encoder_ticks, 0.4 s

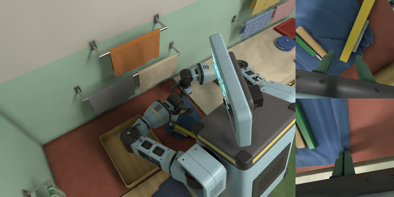R joints 88 32 -82 92 70 -86 -25, 503 -150 21, -1 0 -100, 100 -9 -1, 2. L joints 94 23 -89 112 -103 88 -62, 373 38 69, -8 -4 -100, -49 87 1, 53. Torso joints 444. Base. Camera -16 511 1220, 45 -32 -83, -61 -79 -3
3051,2407,1115,3096,2844,1069,1765,2,3121,2306,1035,3317,880,3052,1344,53,444,0,0,2048

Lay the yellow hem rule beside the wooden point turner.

3051,2407,1115,3095,2845,1069,1765,0,3125,2292,1010,3305,849,3052,1289,55,444,0,0,2048
